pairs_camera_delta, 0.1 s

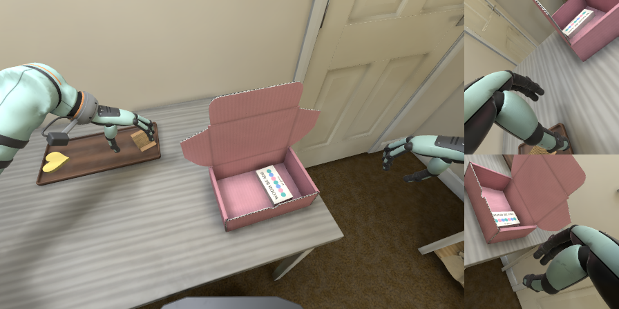R 325 32 419, -6 56 82, -71 -60 36, 26, tips 13 20 105, 18 58 105, 4 59 105. L -238 -29 520, 1 62 79, -87 39 -29, 67, tips 13 1 104, 18 -79 105, 3 -79 105. Base. Head 0 43. Camera 1332, 0 -61 -79

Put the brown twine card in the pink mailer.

R: position x=+0 y=+0 z=+0 thumb thumb_x=+0 thumb_y=+0 thumb_z=+0 index index_x=+0 index_y=+0 index_z=+0 middle middle_x=+0 middle_y=+0 middle_z=+0 | L: position x=-30 y=-50 z=+42 rotation rx=+0.4 ry=-2.9 rz=-2.8 grip=-1 thumb thumb_x=+0 thumb_y=-1 thumb_z=+0 index index_x=+0 index_y=+0 index_z=+0 middle middle_x=+0 middle_y=+0 middle_z=+0 | base forward=+0 left=+0 turn_left=+0.0
